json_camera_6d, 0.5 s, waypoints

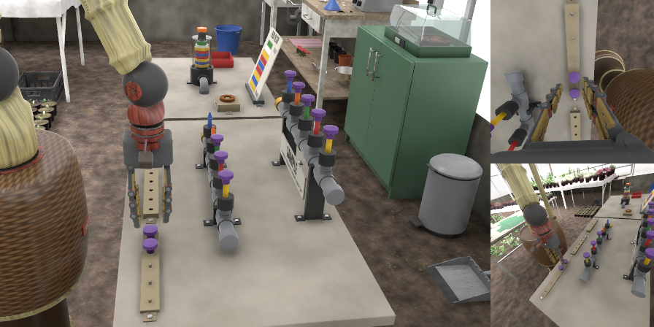R -192 102 1083, -4 88 47, -99 3 -16, 44. Camera 697, 4 -89 -46
{"arm": {"position": [-0.192, 0.102, 1.083], "rotation": [0.154, 0.473, -0.868, -0.987, 0.034, -0.156], "gripper": 0.044}}

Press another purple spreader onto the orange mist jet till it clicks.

{"arm": {"position": [-0.196, 0.136, 1.095], "rotation": [0.155, 0.467, -0.871, -0.987, 0.030, -0.160], "gripper": 0.044}}
